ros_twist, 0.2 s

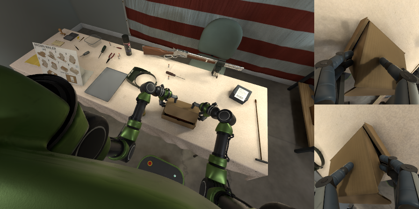R 538 -64 878, 20 31 -93, -46 -81 -37, 60, tips 0 -39 145, 12 38 147, -12 37 147. L 531 126 883, 17 -30 -94, 49 -80 34, 60, tips 0 39 146, 12 -38 147, -12 -38 146. Base. Head 24 60. Camera 93 27 1627, 46 20 -87, 41 -91 0

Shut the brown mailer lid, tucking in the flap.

right_twist: {linear: {x: -0.028, y: -0.005, z: -0.007}, angular: {x: -0.89, y: -0.11, z: 0.23}}
right_gripper: {position: 0.046}
right_thumb: {thumb_x: 0.000, thumb_y: 0.000, thumb_z: 0.005}
right_index: {index_x: 0.000, index_y: 0.000, index_z: 0.000}
right_middle: {middle_x: 0.000, middle_y: 0.000, middle_z: 0.000}
left_twist: {linear: {x: -0.033, y: -0.013, z: 0.136}, angular: {x: 0.76, y: 0.63, z: -0.06}}
left_gripper: {position: 0.056}
left_thumb: {thumb_x: 0.000, thumb_y: 0.000, thumb_z: 0.000}
left_index: {index_x: 0.000, index_y: 0.000, index_z: 0.000}
left_middle: {middle_x: 0.000, middle_y: 0.006, middle_z: -0.001}
cmd_vel: {linear: {x: 0.000, y: 0.000}, angular: {z: 0.00}}
head: {pan: 0.00, tilt: 0.00}
